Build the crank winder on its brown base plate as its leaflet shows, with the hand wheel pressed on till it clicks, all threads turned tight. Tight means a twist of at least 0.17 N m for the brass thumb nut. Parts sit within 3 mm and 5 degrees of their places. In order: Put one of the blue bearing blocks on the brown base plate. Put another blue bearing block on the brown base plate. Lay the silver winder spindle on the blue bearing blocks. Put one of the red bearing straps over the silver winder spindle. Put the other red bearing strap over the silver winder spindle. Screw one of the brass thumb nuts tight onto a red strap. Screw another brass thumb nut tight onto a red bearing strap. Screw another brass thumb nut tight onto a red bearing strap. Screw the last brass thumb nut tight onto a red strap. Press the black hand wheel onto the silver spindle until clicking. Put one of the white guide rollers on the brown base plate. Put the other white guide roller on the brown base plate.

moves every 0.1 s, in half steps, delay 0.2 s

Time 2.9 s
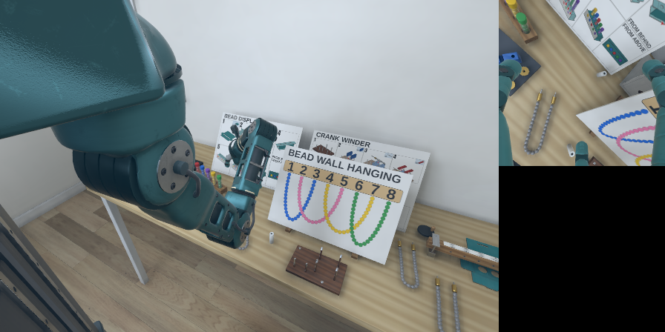C534 R498625438513585552598497480148t500416653i573542653m427542653e485611354

hold
R504510497502502500500
R506528491506504499500
R511542485510506500500
R513548483514508499500
R511548485514508499500
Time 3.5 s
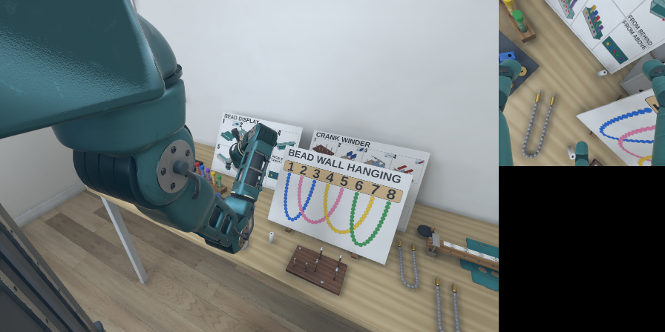C534 R499627437514584553598497479148t500416653i573542653m427542653e484612351

R509544486512508499500
R508534490508506500500
R506528491506504501500
R505518495
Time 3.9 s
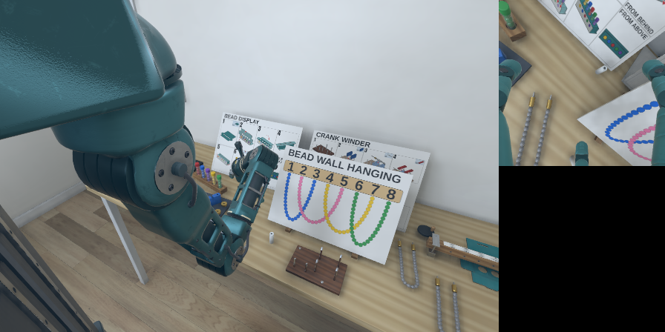C534 R501638434518578560596499472148t500416653i573542653m427542653e480617341

hold
hold
R500500500
B500500503
B500500510
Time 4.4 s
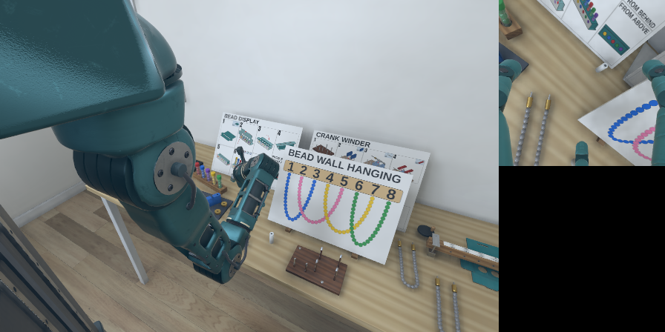C534 R502641433518577561596500471148t500416653i573542653m427542653e479619337

B500500520
R498500500 B500500530
B500500540
B500500549
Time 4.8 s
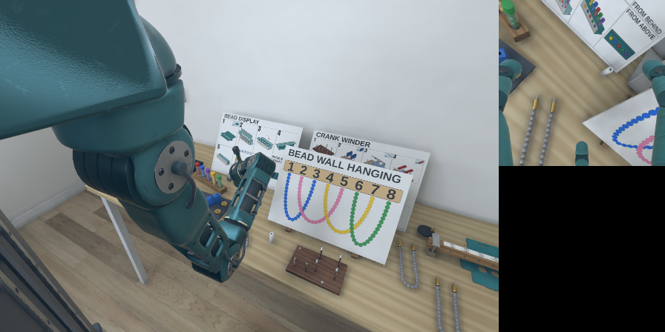C534 R497641435516577562597500475148t500416653i573542653m427542653e478619338

R498500500 B500500557
B500500564
R498500500 B500500570
B500500575
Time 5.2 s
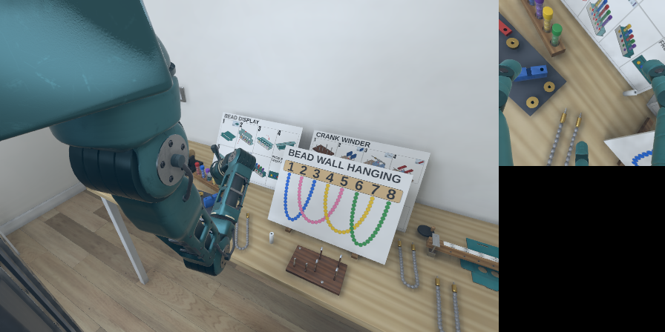C534 R480641440508577564599500487148t500416653i573542653m427542653e473619342

B500500579
B500500582
B500500584
B500500584
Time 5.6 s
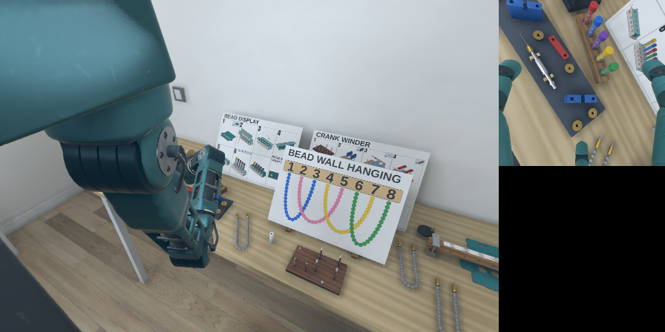C534 R449641442494577564600500509148t500416653i573542653m427542653e463619345

B500500584
B500500581
B500500578
B500500573
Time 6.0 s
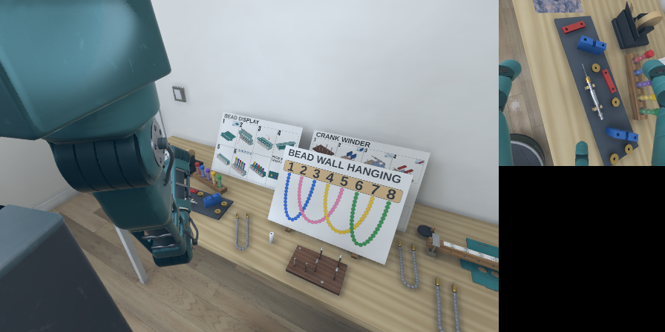C534 R410641437477577560594500535148t500416653i573542653m427542653e452619347

B500500568
B500500561
B500500553
B500500544
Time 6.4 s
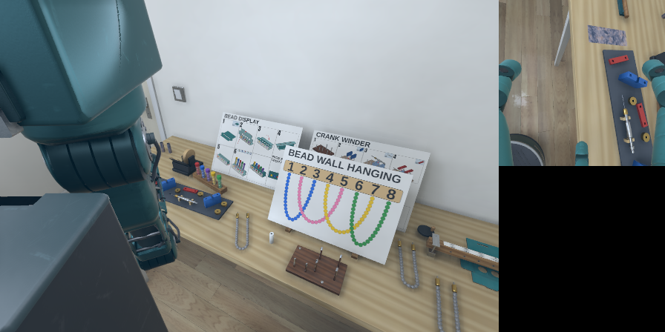C534 R383641425465577554584500554148t500416653i573542653m427542653e442619346

B500500535
R503500500 B500500526
B500500516
R503500503 B501500506
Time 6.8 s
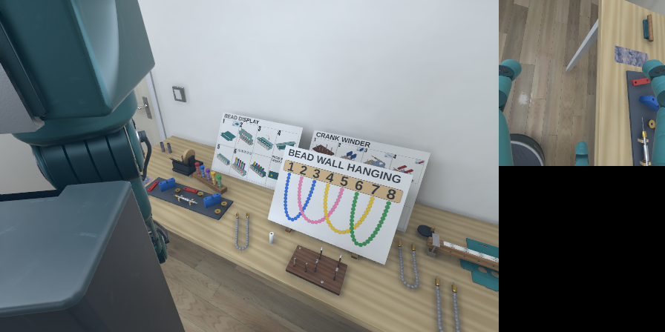C534 R368641416459577549577500564148t500416653i573542653m427542653e436619344

B509500495
B522500485
B536499475
R500504511 B548499468
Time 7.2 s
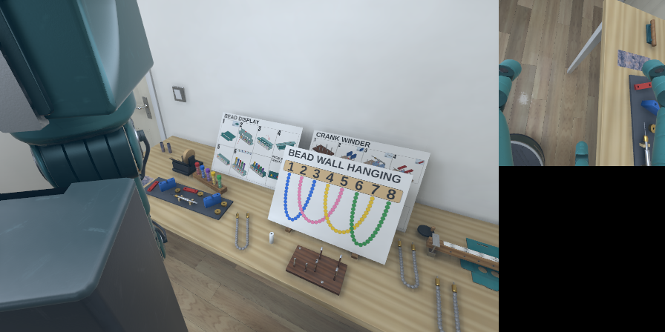C534 R367640417458577549576500565148t500416653i573542653m427542653e435619345

B557498463
B562498460
R503500503 B562498460
B557498463
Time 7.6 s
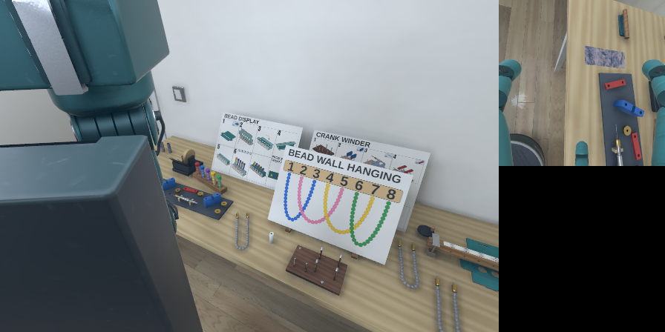C534 R375641441463577552581500558148t500416653i573542653m427542653e437619365

B549498468
R499498494 B538499475
B524499486
hold
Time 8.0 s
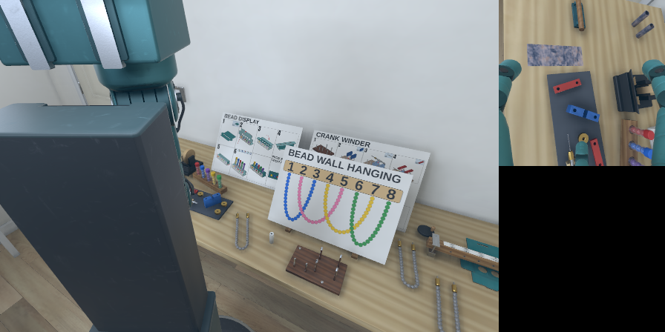C534 R391641476469577556588500548148t500416653i573542653m427542653e442619390

hold
hold
R499498494
hold
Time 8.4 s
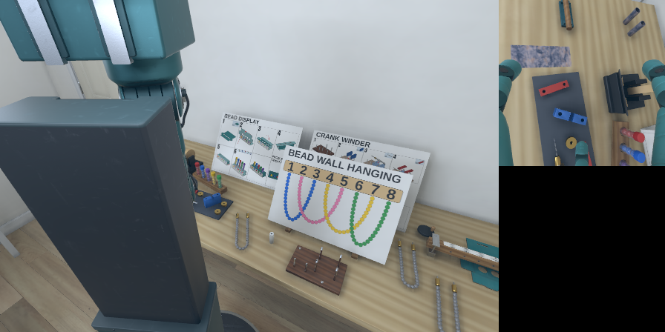C534 R393641480470577556588500547148t500416653i573542653m427542653e444619396

hold
hold
hold
hold
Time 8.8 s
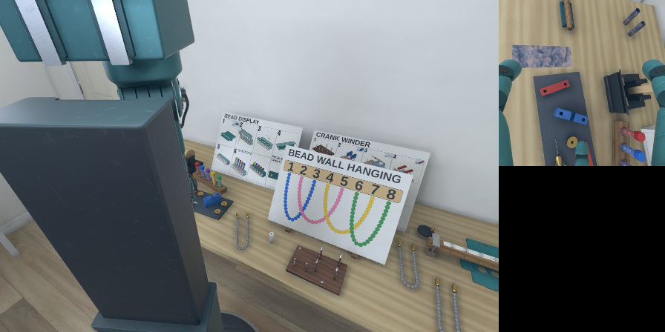C534 R393641480470577556588500547148t500416653i573542653m427542653e444619396

hold
hold
R505504503492504497500t500506500i495497500m505497500
R508506503486508496500t500512500i490494500m510494500
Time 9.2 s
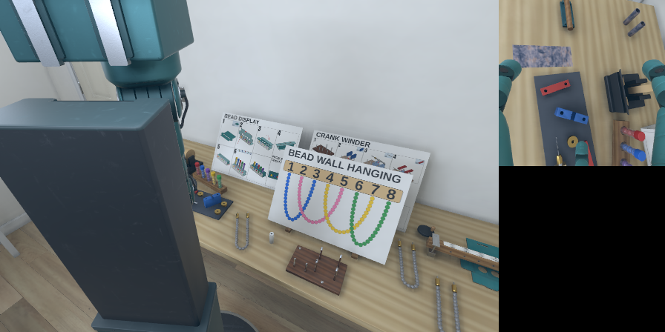C534 R393641480470577557588500547148t500416653i573542653m427542653e444619396

R508506503484510495500t500511500i490494500m510494500
R508504503484510495500t500509500i491495500m509495500
R509504501482510495500t500506500i491495500m509495500
R509504504482510495500t500505500i491495500m509495500
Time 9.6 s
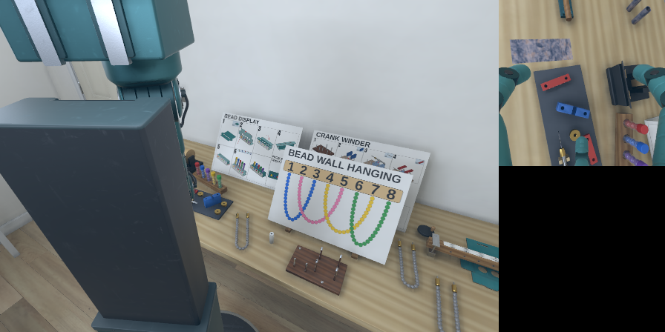C534 R395642480475582551591502542128t500427653i563536653m437536653e443618399

R508506503484508495500t500505500i491495500m509495500
R506504502489508495500t500507500i491495500m509495500
R506504502486508496500t500508500i490494500m510494500
R506504502484508495500t500508500i490494500m510494500
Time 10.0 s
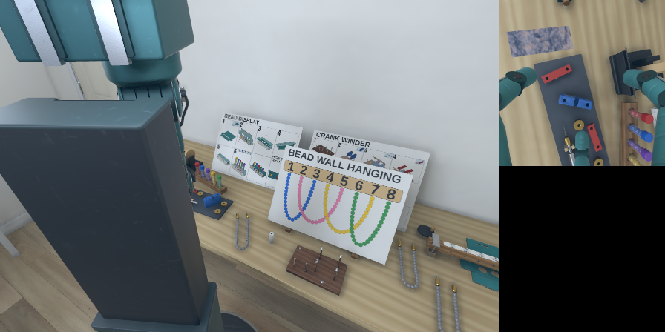C534 R396643481481589542593503536108t500434653i552530653m448530653e442616403

R507504504484510495500t500508500i490494500m510494500
R508506503484510495500t500508500i490494500m510494500
R508506503483510496500t500508500i490494500m510494500
R506506502482510495500t500508500i489494500m511494500
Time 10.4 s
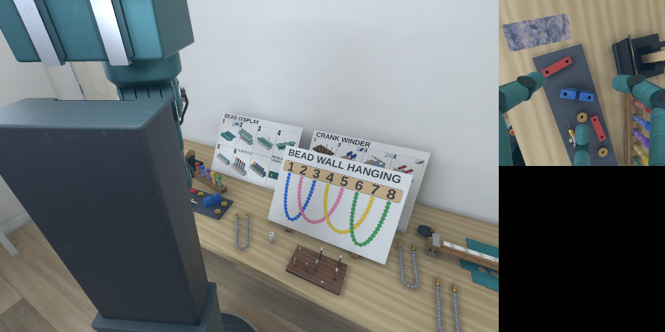C534 R398644481487593533596503529083t500444653i541524653m459524653e441614407

R505504503483510494500t500512500i489494500m511494500
R505506503484508495500t500512500i495497500m505497500
R506508502484508495500t500513500i496498500m504498500
R508508503482510495500t500506499i498499499m502499499
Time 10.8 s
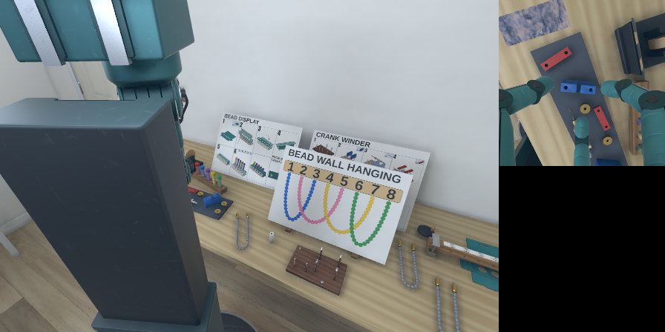C534 R399645481492597523597503522060t500454653i530517653m470517653e439611411

R505508503483510494500t500508498i488493496m512493496
R505510503484510495500t500503500i499499500m501499500
R503508502486508496500t500505499i495497498m505497498
R504506500488508497500t500515495i486492493m514492493
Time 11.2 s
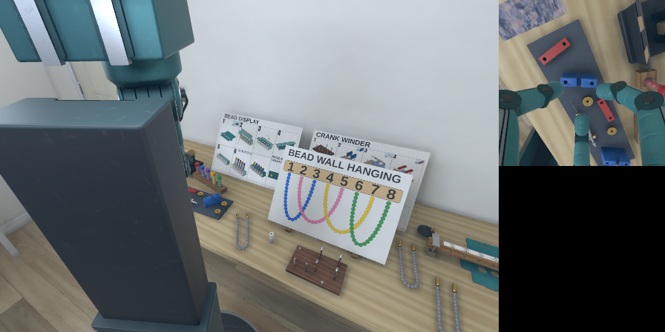C534 R401648481497599510599501515039t500467652i522513651m478513651e438608416

R502506501492506497500t500502500i503502501m497502501
R503510499494504498500
R502510501496502500500t500493503
R502510501
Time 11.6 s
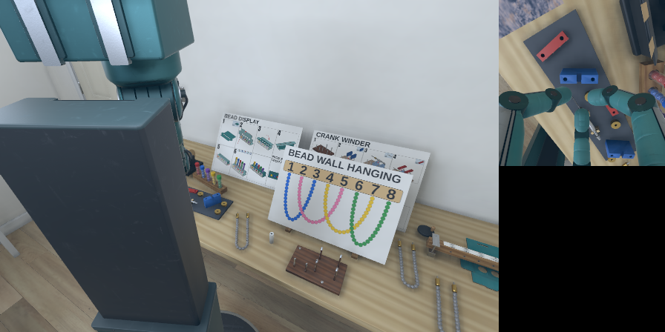C534 R402649481500600502600500509027t500475650i517510649m483510649e438606419

R499510502
R500510500498500499500
hold
hold
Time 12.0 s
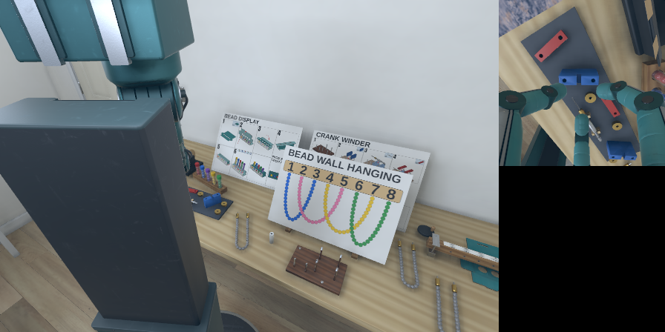C534 R402651481500600500600500509042t500471652i525514652m475514652e438605420

hold
R498518499
R496536500
R494548498
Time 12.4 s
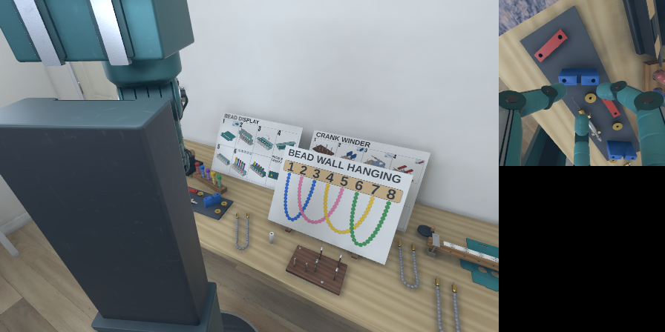C534 R402652481500600500600500509042t500471652i525515652m475515652e437605420

R494548501
R496550500502500501500
R497548501
R498548499
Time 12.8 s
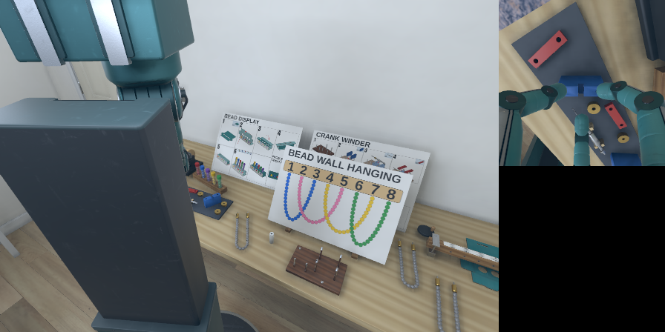C534 R401662481500600499600500509042t500471652i525515652m475515652e437606420

R500542500
R500532500
R500522500
hold
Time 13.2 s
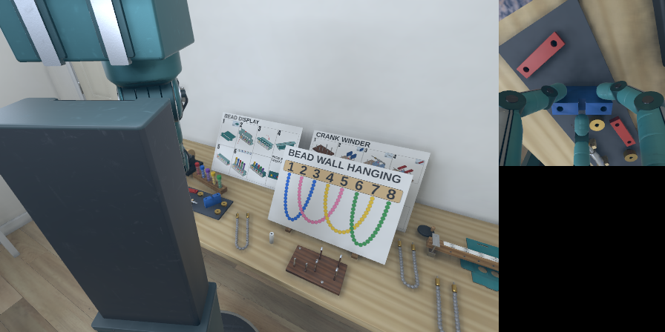C534 R400672481500600500600500509042t500471652i525515652m475515652e437605420

R500504500
hold
Rt500502500i498499500m502499500
Rt500504500i496498500m504498500
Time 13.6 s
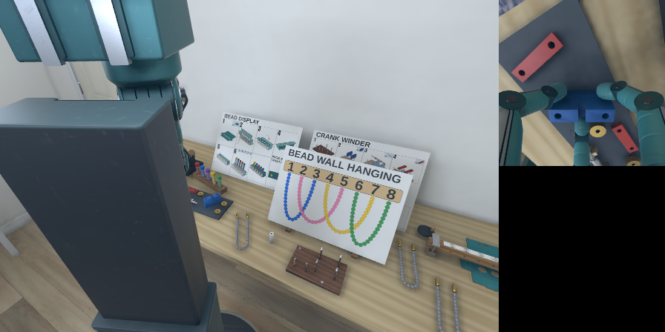C534 R400674481500600500600500509042t500471652i525515652m475515652e437605420

Rt500504500
Rt500504500i496498500m504498500
Rt500504500i496498500m504498500
Rt500504500i496498500m504498500
Rt500504500i496498500m504498500
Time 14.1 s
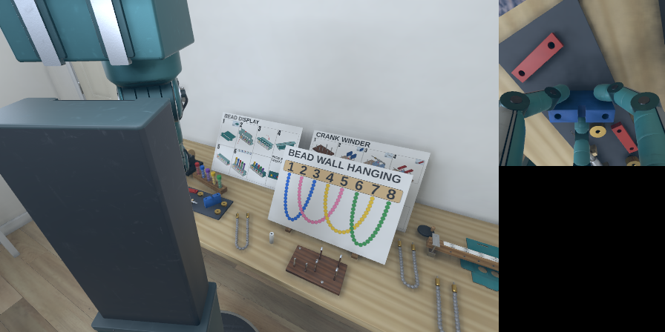C534 R400674481500600500600500509034t500474652i522513652m478513652e437605420

Rt500504500i496497500m505497500
Rt500502500i495497500m500500499
Rt500499500m500500499
Ri494497499
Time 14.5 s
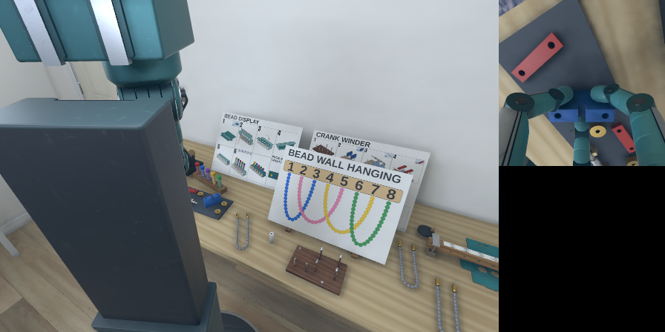C534 R400674481500600500600500509026t500479652i518510653m481511653e437605420

Rt500503499i496498498m506497498
Rt500507497i493496495m510494496
Rt500508497i492495495m511493495
Rm511494496
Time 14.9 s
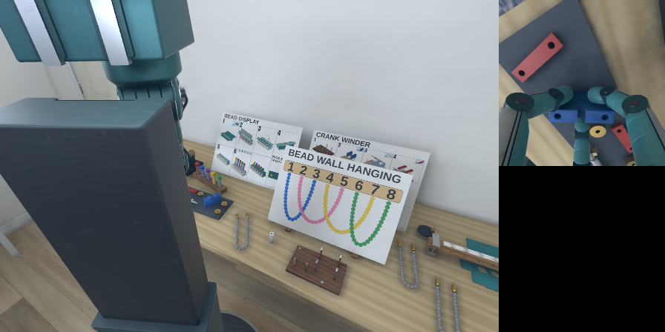C534 R400674481500600500600500509024t500479652i515508653m480512653e437605420

hold
hold
R501468503
R505436503500502500500
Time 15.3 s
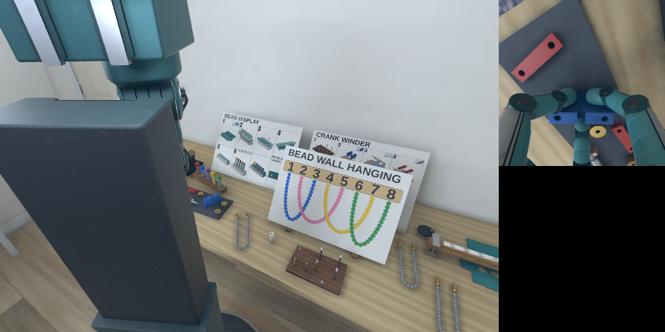C534 R400674481500600500600500509020t500483651i513508651m481511653e437605420

R529420502502510501500
R559422497503520499500
R584428492501528498500
R598436485501534498500
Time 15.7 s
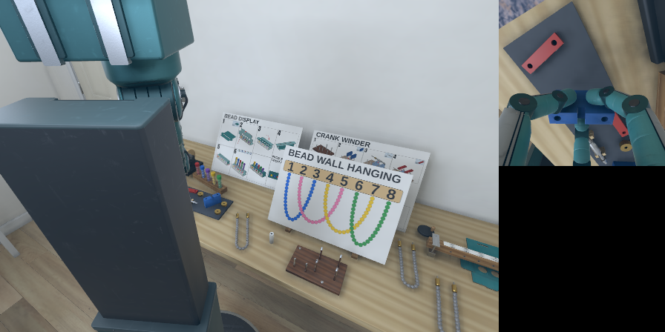C534 R401665482500600501600500507019t500484651i513508651m481511653e438607418

R604442474503536499500
R603444466503536499500
R597444456503538499500
R596446447503540499500
